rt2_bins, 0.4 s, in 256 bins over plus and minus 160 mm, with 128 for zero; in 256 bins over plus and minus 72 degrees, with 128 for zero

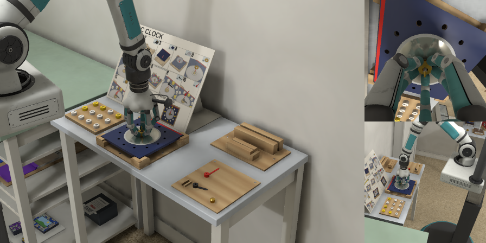R 484 79 51, 0 0 -100, -93 37 0, 22, tips 0 -19 147, 18 -7 148, 12 14 148, -11 16 147, -19 -5 148. Base. Camera -260 -1207 923, 50 71 -49, 81 -58 -1

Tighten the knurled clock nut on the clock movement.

0 128 128 128 128 128 48 249 128 137 122 111 133 119 119 116 118 139 114 119 141 131 119 128 128 128
